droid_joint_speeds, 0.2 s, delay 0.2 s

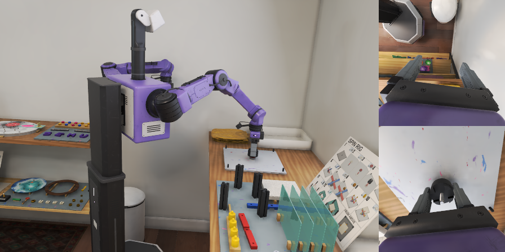R joints 114 -11 -7 64 30 -60 58, 622 -193 54, 1 0 -100, 69 73 0, 53. L joints 168 82 24 125 -38 -117 32, 388 352 232, 0 0 -100, 71 71 0, 94. Torso joints 744. Base. Camera -562 -1345 666, 53 80 -29, 84 -54 5

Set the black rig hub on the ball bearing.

[-0.02, 0.00, 0.00, -0.02, 0.00, -0.01, 0.01, 0.54, -0.01, -0.02, 0.00, -0.01, 0.00, 0.02, -0.02, 0.00, 0.000, 0.000, 0.000, 0.00]
